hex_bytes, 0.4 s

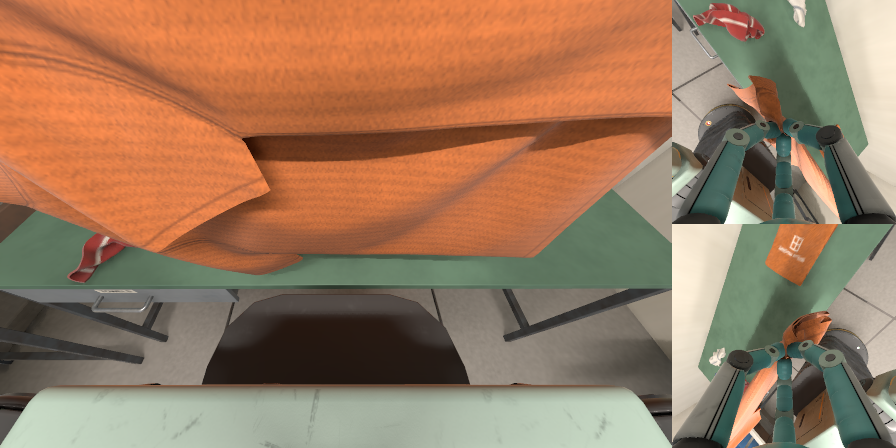R 277 -19 180, 0 87 49, 1 49 -87, 3, tips 0 -6 146, 8 7 146, -10 7 142. L -277 -19 177, 0 87 50, 0 -50 87, 3, tips 0 6 146, 4 -10 145, -10 -6 141. Base. Head 0 52. Camera 1333, 0 79 61, 100 0 0

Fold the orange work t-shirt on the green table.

80A8F17DA800800800BE380080080080080080080080080080170D7DD800800800C4C800800800800800800800800800800800800800800
